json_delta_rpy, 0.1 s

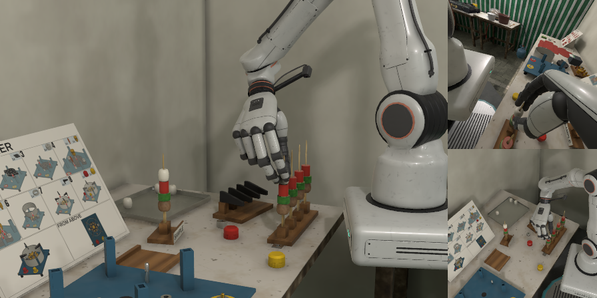R 327 -100 168, -31 9 -95, 26 97 1, 24, tips 22 44 177, 34 89 178, 9 89 178, -14 58 93, -30 55 84. Base. Camera 278 1291 522, 13 -97 -21, -99 -13 0

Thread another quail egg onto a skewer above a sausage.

{"arm": {"position": {"x": 0.1, "y": 0.0, "z": 14.5}}}
